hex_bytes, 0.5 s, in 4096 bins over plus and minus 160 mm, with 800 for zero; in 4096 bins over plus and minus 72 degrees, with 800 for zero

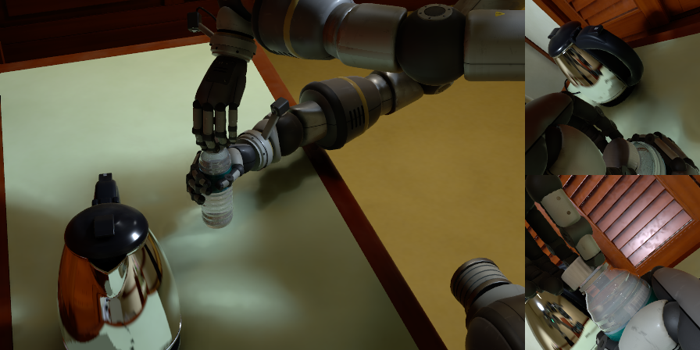R -91 726 1023, -1 0 -100, -99 -11 1, 4, tips 14 33 99, 17 51 101, 4 48 101, -10 57 102, -22 58 92. L -89 665 1060, 0 100 0, 38 0 93, 24, tips 14 -22 105, 18 -60 106, 2 -58 106, -10 -48 101, -23 -52 91. Camera 818, -2 57 82, 100 3 0

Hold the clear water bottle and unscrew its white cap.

8008007FE800800800FEA8008008008008008008008008008008008008008008007F97F97FE8008037F5E3480B83E8267FD7C58187FD7E380F800800800800800800
